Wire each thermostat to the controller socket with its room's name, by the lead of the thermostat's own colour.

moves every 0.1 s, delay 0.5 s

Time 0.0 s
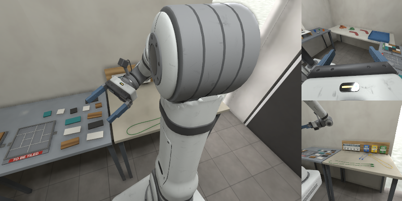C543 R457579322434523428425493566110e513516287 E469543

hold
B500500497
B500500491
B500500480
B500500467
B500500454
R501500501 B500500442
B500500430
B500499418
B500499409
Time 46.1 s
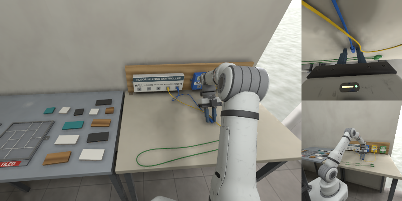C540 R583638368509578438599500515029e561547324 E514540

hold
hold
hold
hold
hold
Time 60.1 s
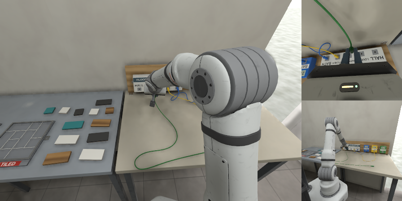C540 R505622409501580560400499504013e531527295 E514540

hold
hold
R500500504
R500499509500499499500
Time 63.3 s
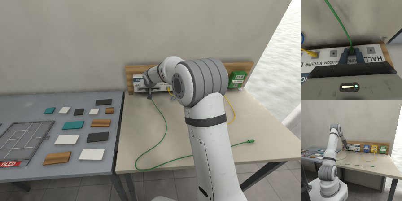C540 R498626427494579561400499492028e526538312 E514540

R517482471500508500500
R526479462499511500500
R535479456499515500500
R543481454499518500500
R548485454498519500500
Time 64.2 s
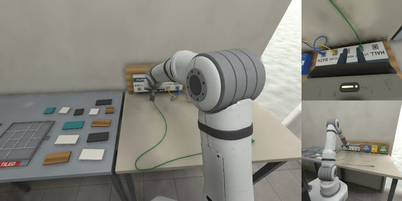C540 R509617411504580560400499509029e531527297 E514540

R556498458499519499500
R556499459499519499500
R556501460499520499500
R557503461500520499500
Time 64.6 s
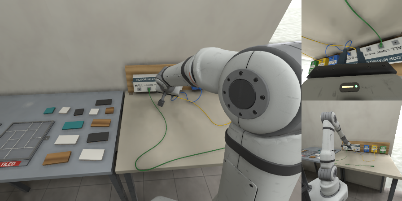C540 R529612392520581556406499535029e538520280 E514540

R557505461501520498500
R557506462501519498500
R557508463501519498500
R558510464500519498500
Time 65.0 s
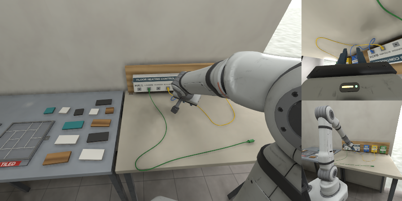C540 R552611375534581548419499558029e544517266 E514540

R557514465500519497500
R557519467500519497500
R552523471500518498500
R545525477500515499500
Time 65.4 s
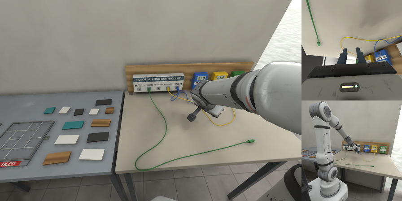C540 R575612359547580538438499578029e546516257 E514540

R534523483500511499500
R522519490500506499500
R512512495500503499500
R505505498
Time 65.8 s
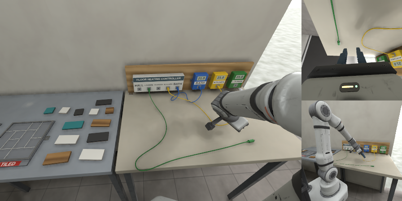C540 R598618344557578525460500592029e547516257 E514540

hold
hold
R503503501
R506507502
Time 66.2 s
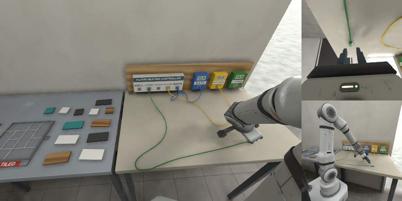C540 R613628337561577515476500597029e551517266 E514540

R510512503500501500500
R513515504
R513516504
R510513503
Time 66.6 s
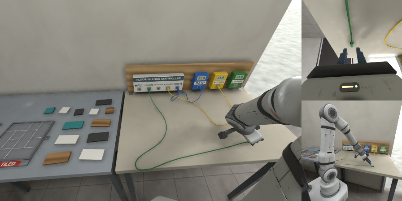C540 R614629336562577515477500597029e552517267 E514540

R506509501
R504505500
hold
hold
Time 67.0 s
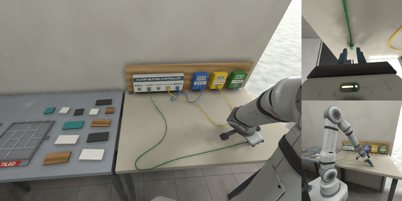C540 R619634338562577514478500597029e555519273 E514540

R500500500
R500500500500500500471
hold
hold
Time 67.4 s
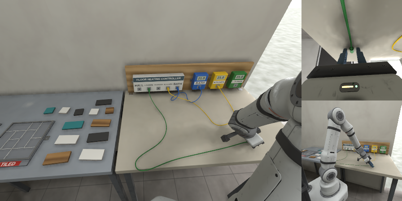C540 R621638338562577514478500597029e558520277 E514540

hold
hold
hold
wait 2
R500493502499499500500
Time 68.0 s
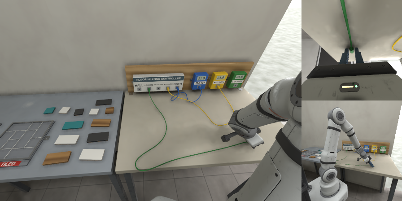C540 R621638338562577514477500597014e558520277 E514540

R502486505499497500500
R505475511498492500500
R509469519497487500500
R513465529496483500500
R516468537495480499500
R518474544495477499500
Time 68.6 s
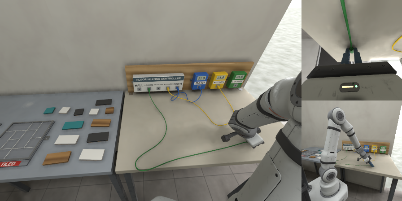C540 R621637338562577514477501597013e558520277 E514540

R520481548494476498500
R521488551495476497500
R520493553495476497500
R519497553496476496500
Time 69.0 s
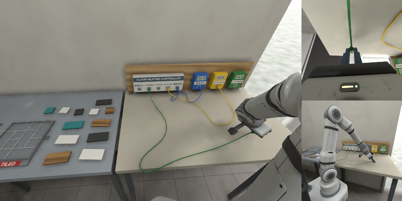C540 R625625346559578521461504592013e556519272 E514540

R519500554497476495500
R517503553498476494500
R516506552499476494500
R514508551499477494500
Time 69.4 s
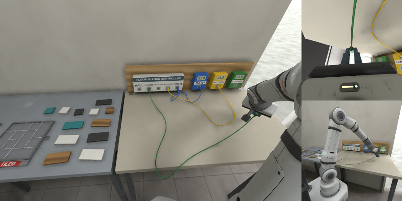C540 R633617366551579533434512574013e561521279 E514540

R513510550500478494500
R511512552501478494500
R510514553501478495500
R507515551501480495500
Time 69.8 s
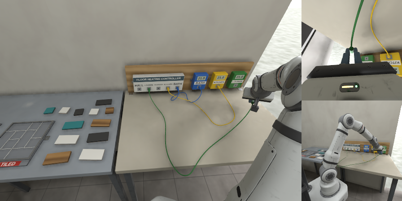C540 R641617388543578546414520547013e571528292 E514540

R504514545501483496500
R501511533501489497500
R500508521501494499500
R499503509
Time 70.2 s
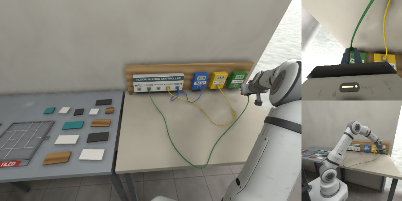C540 R646620410532575557405527518013e580538305 E514540

R500500502500499500500
R500500500
hold
hold
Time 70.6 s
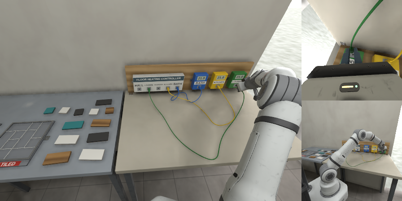C540 R649626429522573565405532495013e587552317 E514540

hold
R499498504
R499496508
R498497509
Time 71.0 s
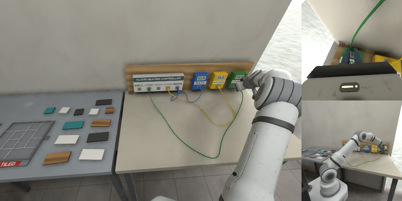C540 R649627431520573565406533493013e588554319 E514540

R499498507
R499499506
R500499507
R499500507
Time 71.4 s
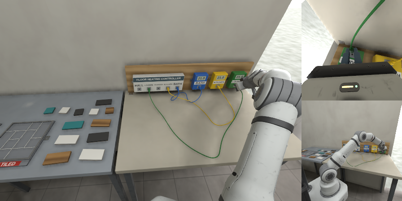C540 R649627432520573565406532493013e588555319 E514540

R499500508
R499499508
R499499511501499499500
R498499510
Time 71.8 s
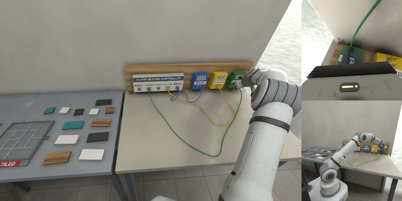C540 R648626435520573565406532493013e588557321 E514540

R498499510
R498499510
hold
hold
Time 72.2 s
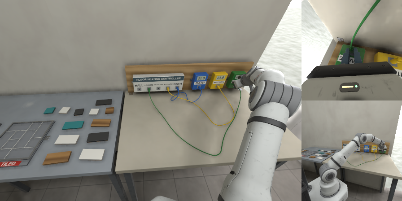C540 R648626438521574564406532493013e589559323 E514540

hold
R499499504
R499499500
R499499499
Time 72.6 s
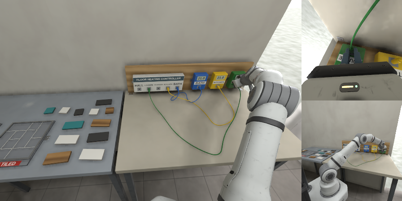C540 R648626439521574564406533493013e589560324 E514540

R499499498
hold
hold
hold
R499498498500500501516
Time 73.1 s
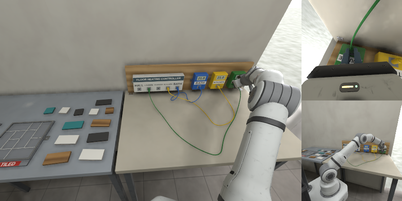C540 R648626438521573565406533493013e589560323 E514540

hold
hold
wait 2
R501501500
R499498497
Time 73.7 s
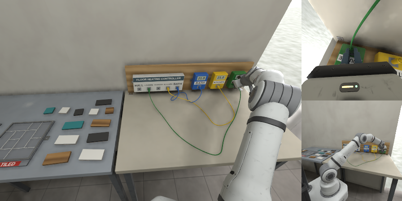C540 R648626438521573566406533493013e588559323 E514540

R497493492
R491485484499500502510
R485477475497500504500
R476471468496500507522
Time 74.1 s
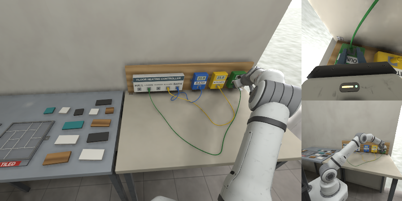C540 R648626438520573566406533493029e589559322 E514540

R468467463496500509500
R460468462496500510518
R453471463496500510500
R448475466498501511510
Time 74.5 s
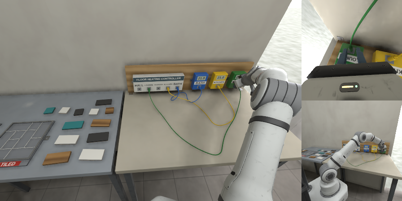C540 R646623435520573565405532493029e587555320 E514540

R446479467499501511500
R448483470500500510500
R452487473501500508500
R462491478501500506500
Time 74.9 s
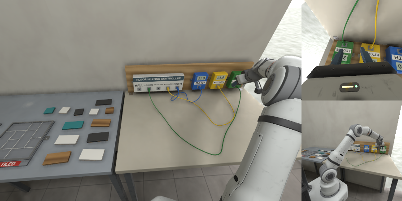C540 R634611420511578561402520492059e580540308 E514540

R474495485500500504500
R486498492
hold
R499499499
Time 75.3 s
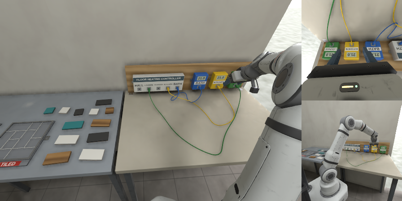C540 R612601407501580560400506493069e568528293 E514540

hold
hold
hold
hold
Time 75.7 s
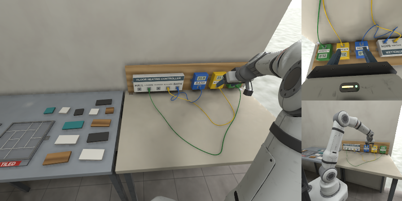C540 R601599400496579561400500494069e562523285 E514540

hold
hold
hold
hold
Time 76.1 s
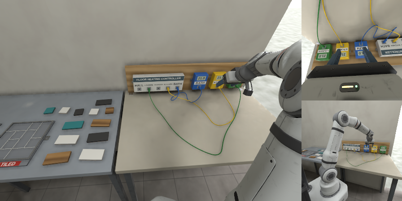C540 R600598399496579561400500493069e562523285 E514540

hold
hold
hold
hold
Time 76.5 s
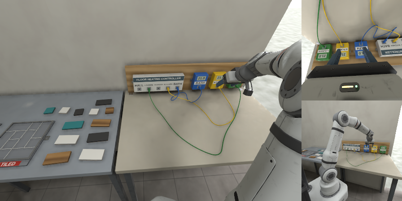C540 R601598399496579561400500493069e562523285 E514540

done
